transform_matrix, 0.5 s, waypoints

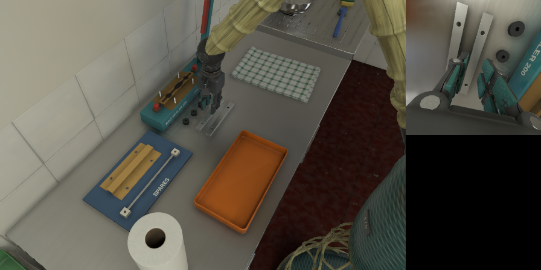R 671 -379 52, 0 0 -100, 95 -31 0, 28. Base. Camera 520 365 832, 15 -60 -78, -97 -23 -1
matrix: 0.313 0.950 -0.002 0.671 0.950 -0.313 0.004 -0.379 0.003 -0.003 -1.000 0.052; gripper: 0.028
base: 0.000 0.000 0.000

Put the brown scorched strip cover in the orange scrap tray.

matrix: 0.313 0.950 -0.003 0.696 0.950 -0.313 0.003 -0.387 0.002 -0.004 -1.000 0.112; gripper: 0.037
